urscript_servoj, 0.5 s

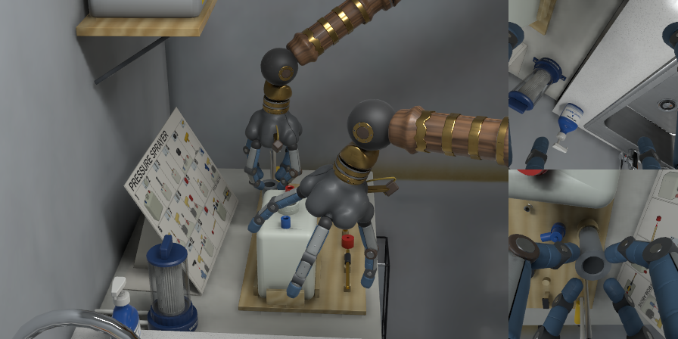R joints -18 56 -90 27 68 -56 64, 710 162 164, 10 1 -99, 97 -21 10, 48, tips 0 -35 178, 32 0 178, 0 33 178, -33 0 178. L joints -46 -48 55 117 35 -64 13, 401 543 269, 36 5 -93, -90 -22 -36, 195, tips 0 110 179, 110 0 179, 0 -110 179, -110 0 179. Torso joints 786. Base. Camera -190 1672 1084, 47 -76 -45, -86 -52 -3
servoj([-0.3154, 0.9777, -1.5724, 0.4695, 1.1904, -0.9731, 1.1170]) # right
rq_move(192) # right
set_thumb([0.000, -0.035, 0.178]) # right
set_index([0.032, 0.000, 0.178]) # right
set_middle([0.000, 0.033, 0.178]) # right
set_ring([-0.033, 0.000, 0.178]) # right
servoj([-0.8079, -0.8377, 0.9663, 2.0424, 0.6130, -1.1233, 0.2262]) # left
rq_move(0) # left
set_thumb([0.000, 0.110, 0.179]) # left
set_index([0.110, 0.000, 0.179]) # left
set_middle([0.000, -0.110, 0.179]) # left
set_ring([-0.110, 0.000, 0.179]) # left
set_torso([0.786])
set_base([0.000, 0.000, 0.0000])

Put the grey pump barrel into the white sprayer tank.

servoj([-0.2696, 0.9975, -1.6316, 0.5529, 1.2021, -0.9888, 1.1666]) # right
rq_move(188) # right
set_thumb([0.000, -0.035, 0.179]) # right
set_index([0.036, 0.000, 0.179]) # right
set_middle([0.000, 0.036, 0.179]) # right
set_ring([-0.036, 0.000, 0.179]) # right
servoj([-0.8116, -0.8464, 0.9770, 2.0634, 0.6206, -1.1402, 0.2348]) # left
set_torso([0.776])
set_base([0.000, 0.000, -0.0002])
